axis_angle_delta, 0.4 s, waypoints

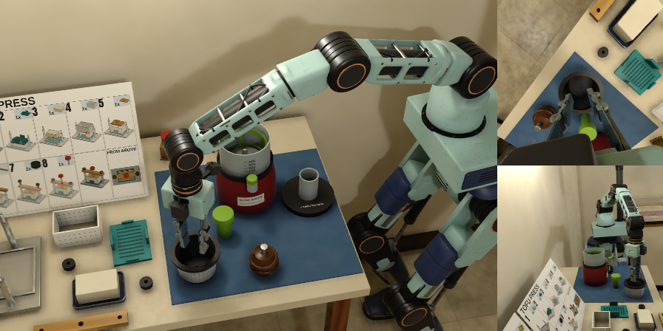R 693 79 116, 0 0 -100, 76 -65 0, 35. Camera 837 1043 1320, -19 -68 -71, -96 29 -2

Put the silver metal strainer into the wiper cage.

position: -0.1 -0.4 -2.4
